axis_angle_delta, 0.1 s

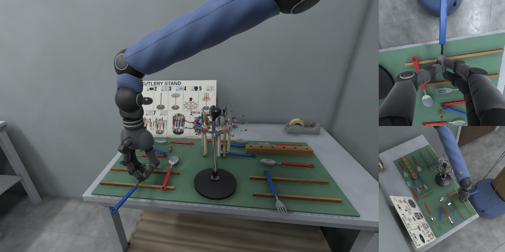R 573 -63 71, 1 0 -100, 21 98 0, 2, tips 0 -12 177, 15 13 178, -15 13 177. Base. Camera 76 -320 504, 88 16 -44, 15 -99 -5

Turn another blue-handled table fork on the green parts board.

position: -0.7 0.3 0.1; rotation: -0.01 0.01 1.00 19.0; gripper: 0.0; thumb: 0.0 1.0 -0.5; index: 0.0 -0.8 -0.3; middle: 0.0 -0.5 -0.2
